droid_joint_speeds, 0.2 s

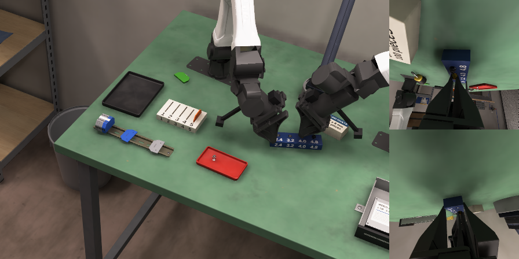R joints 39 9 122 39 46 -76, 245 -34 27, -35 62 -71, -87 -49 0, 40. L joints 58 -16 145 12 79 -15, 199 37 35, 17 -63 -76, 97 24 2, 9. Camera 1478 389 1204, -65 -35 -68, -52 85 6

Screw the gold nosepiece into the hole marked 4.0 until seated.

[0.00, 0.00, 0.00, 0.00, 0.00, 0.00, 0.60, -0.57, 0.56, -0.60, 0.91, -1.50, -2.31, 1.00]
